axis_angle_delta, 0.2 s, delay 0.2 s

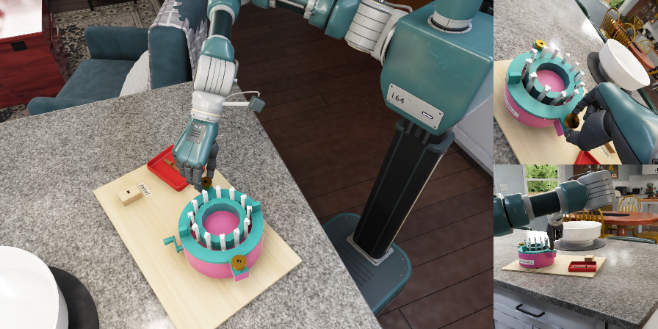R 551 -163 109, 2 6 -100, 89 44 5, 13, tips 15 27 124, 15 66 126, 6 43 74, -10 40 66, -21 39 59. Base. Camera 785 282 721, -41 -52 -75, -78 62 -1

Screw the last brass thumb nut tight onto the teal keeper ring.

position: -0.1 0.0 -0.1; rotation: 0.02 0.07 -1.00 29.4; gripper: 0.0; thumb: 0.1 1.3 -0.3; index: 0.2 -1.4 -0.4; middle: 0.0 0.0 -0.4; ring: 0.0 0.0 -0.4; little: 0.1 0.1 -0.4
base: 0.0 0.0 0.0
